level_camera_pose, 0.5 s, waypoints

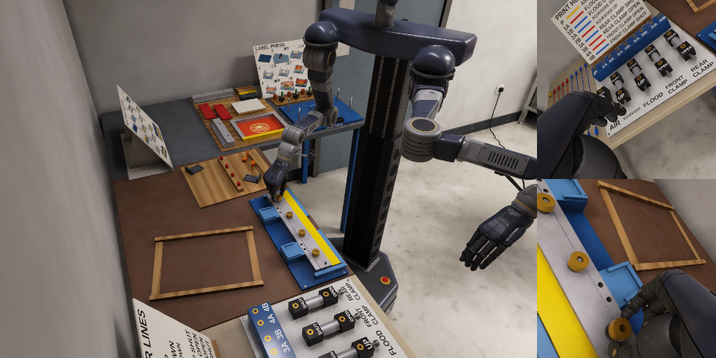R 28 951 1158, 0 100 0, -60 0 -80, 16, tips 16 26 124, 15 69 126, 7 45 63, -10 42 56, -22 41 51. L 530 740 677, 0 100 0, 91 0 42, 96, tips 15 12 123, 21 -106 124, 4 -106 125, -13 -107 122, -28 -104 102. Base. Camera 1014, -1 60 80, 100 1 0
R507738539500600500440500420016t500500500i500500500m500500500r500500500l500500500 L632685419500600500591500542096t500500500i500500500m500500500r500500500l500500500 B500500500

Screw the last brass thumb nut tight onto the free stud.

R506738532500600500440500420017t500499500m500498509r500499507l501498506
